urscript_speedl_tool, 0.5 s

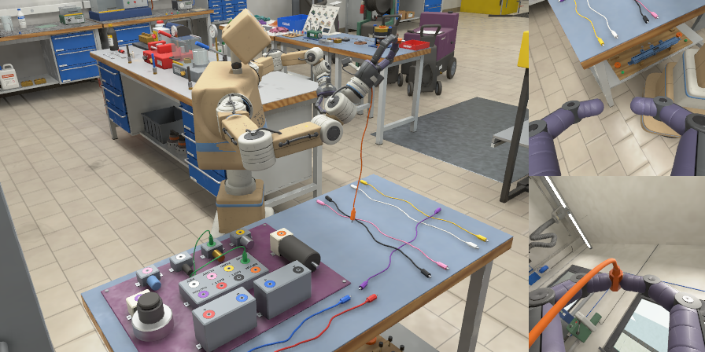R 345 252 1313, 65 -72 23, -34 -56 -76, 7, tips 0 -13 130, 0 11 131. L 267 701 2029, 11 66 -74, -99 2 -14, 26, tips 0 22 130, 0 -21 130. Base. Camera 906, -2 44 90, 100 4 0

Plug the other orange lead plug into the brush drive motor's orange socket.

speedl(in_tool([-0.001, 0.002, -0.002, 0.00, 0.00, 0.00]), a=5) # right
rq_move(255) # right
set_thumb([0.000, 0.000, 0.000]) # right
set_index([0.000, 0.000, 0.000]) # right
speedl(in_tool([0.002, 0.001, 0.001, 0.00, 0.00, 0.00]), a=5) # left
rq_move(203) # left
set_thumb([0.000, 0.000, 0.000]) # left
set_index([0.000, 0.000, 0.000]) # left
set_base([0.001, 0.010, -0.061])
